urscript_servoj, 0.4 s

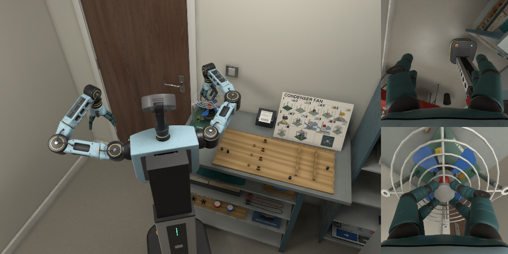R joints 102 46 -96 64 -85 96 94, 577 -348 206, 0 -2 -100, -24 97 -2, 18, tips 19 -18 130, 19 17 130, -19 17 130, -19 -18 130. L joints 126 80 -91 121 -66 115 -43, 339 322 313, 0 0 -100, 0 -100 0, 112, tips 19 66 131, 19 -66 131, -19 -66 131, -19 66 131. Torso joints 734. Base. Camera -994 19 1457, 72 -11 -69, -18 -98 -4
servoj([1.7768, 0.7957, -1.6692, 1.1159, -1.4810, 1.6789, 1.6473]) # right
rq_move(213) # right
set_thumb([0.019, -0.018, 0.130]) # right
set_index([0.019, 0.017, 0.130]) # right
set_middle([-0.019, 0.017, 0.130]) # right
set_ring([-0.019, -0.018, 0.130]) # right
servoj([2.1968, 1.3964, -1.5956, 2.1168, -1.1440, 2.0072, -0.7561]) # left
rq_move(0) # left
set_thumb([0.019, 0.066, 0.131]) # left
set_index([0.019, -0.066, 0.131]) # left
set_middle([-0.019, -0.066, 0.131]) # left
set_ring([-0.019, 0.066, 0.131]) # left
set_torso([0.734])
set_base([0.000, 0.000, 0.0000])

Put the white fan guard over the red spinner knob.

servoj([1.7580, 0.8072, -1.6730, 1.1314, -1.4858, 1.6563, 1.6517]) # right
rq_move(247) # right
set_thumb([0.019, -0.014, 0.129]) # right
set_index([0.019, 0.009, 0.127]) # right
set_middle([-0.019, 0.008, 0.127]) # right
set_ring([-0.019, -0.008, 0.127]) # right
set_base([0.000, 0.000, -0.0001])
